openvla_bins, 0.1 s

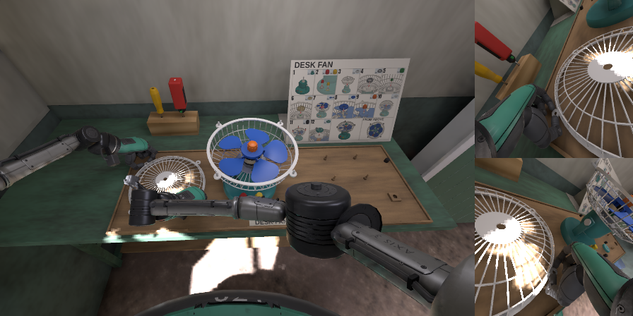R -132 158 627, -1 64 77, 68 -56 47, 5, tips 17 32 106, 18 60 108, 6 45 63, -10 41 57, -22 41 51. L -325 22 742, 1 64 77, -68 56 -47, 4, tips 18 -32 107, 18 -60 108, 6 -44 67, -10 -41 60, -21 -40 55. Base. Head 0 49. Camera 1426, 0 -64 -77

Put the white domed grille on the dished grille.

128 124 123 128 128 128 0 128 128 128 128 128 128 128 128 128 128 129 127 128 128 128 128 125 123 128 128 128 0 128 126 128 128 129 128 128 128 126 128 128 127 128 128 127 128 128 128 128 128
